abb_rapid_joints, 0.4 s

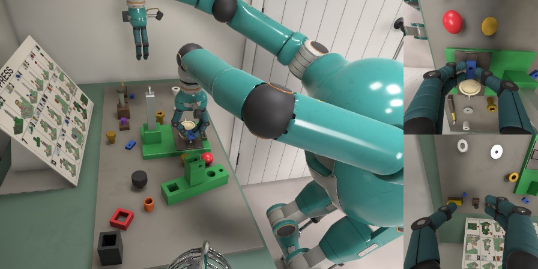R joints 135 73 -89 47 102 -106 -95, 615 -438 207, 0 1 -100, -15 99 1, 51, tips 0 -35 146, 12 34 147, -12 34 147. L joints 138 23 -89 73 112 -81 -101, 483 -133 78, -2 -5 -100, 100 3 -2, 12, tips 0 15 145, 12 -14 146, -12 -14 147. Torso joints 338. Base. Camera 603 552 599, -17 -78 -61, -98 18 5
T_ROB_R: MoveAbsJ [134.6,73.0,-88.5,46.8,102.4,-106.1,-94.9], vmax, fine, tool0;
T_ROB_R: g_MoveTo 51.4;
T_ROB_R: Set_thumb [0.0,-34.8,145.7];
T_ROB_R: Set_index [11.5,33.8,146.6];
T_ROB_R: Set_middle [-11.5,33.8,146.6];
T_ROB_L: MoveAbsJ [138.0,22.8,-88.6,73.5,111.8,-81.2,-100.6], vmax, fine, tool0;
T_ROB_L: g_MoveTo 12.4;
T_ROB_L: Set_thumb [0.0,15.2,145.2];
T_ROB_L: Set_index [11.5,-14.5,146.1];
T_ROB_L: Set_middle [-11.5,-14.2,146.6];
Set_torso [338.3];
Set_base [0.0,0.0,0.0];

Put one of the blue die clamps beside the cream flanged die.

T_ROB_R: g_MoveTo 51.7;
T_ROB_R: Set_thumb [0.0,-35.1,145.7];
T_ROB_R: Set_index [11.5,34.0,146.7];
T_ROB_R: Set_middle [-11.5,34.0,146.7];
T_ROB_L: MoveAbsJ [137.2,22.6,-88.8,73.9,111.1,-80.5,-100.3], vmax, fine, tool0;
T_ROB_L: g_MoveTo 0.0;
T_ROB_L: Set_thumb [0.0,-2.4,137.4];
T_ROB_L: Set_index [11.5,-1.4,141.1];
T_ROB_L: Set_middle [-11.5,-0.6,141.3];
